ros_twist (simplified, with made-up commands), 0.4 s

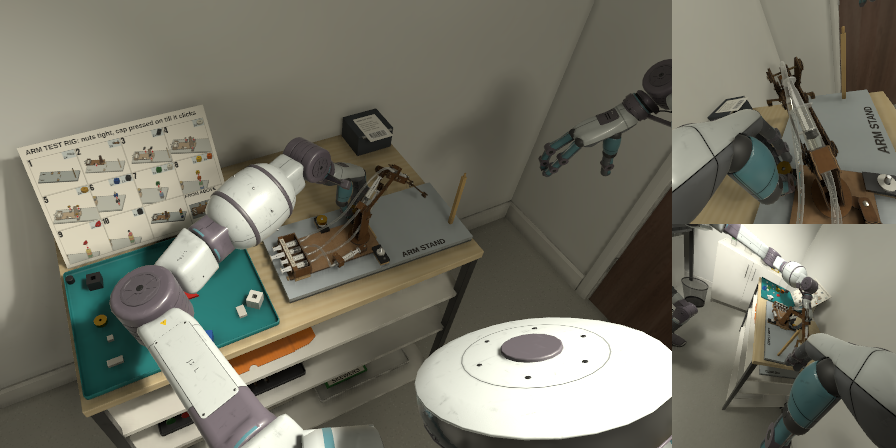R 804 -449 223, 0 1 -100, 9 100 1, 119, tips 21 -14 152, 30 130 154, 6 130 155. L 863 74 61, -12 -15 -98, -78 63 0, 17, tips 24 -37 152, 33 -75 153, 9 -75 153. Base. Camera -36 240 1015, 66 -9 -75, -10 -99 4

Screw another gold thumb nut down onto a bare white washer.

right_twist: {linear: {x: 0.000, y: 0.000, z: 0.000}, angular: {x: 0.00, y: 0.00, z: 0.00}}
right_gripper: {position: 0.119}
right_thumb: {thumb_x: 0.000, thumb_y: 0.000, thumb_z: 0.000}
right_index: {index_x: 0.000, index_y: 0.000, index_z: 0.000}
right_middle: {middle_x: 0.000, middle_y: 0.000, middle_z: 0.000}
left_twist: {linear: {x: 0.001, y: -0.004, z: -0.001}, angular: {x: 0.01, y: 0.00, z: -1.44}}
left_gripper: {position: 0.002}
left_thumb: {thumb_x: -0.004, thumb_y: 0.015, thumb_z: 0.006}
left_index: {index_x: 0.004, index_y: -0.005, index_z: 0.005}
left_middle: {middle_x: 0.000, middle_y: -0.006, middle_z: 0.006}
cmd_vel: {linear: {x: 0.000, y: 0.000}, angular: {z: 0.000}}
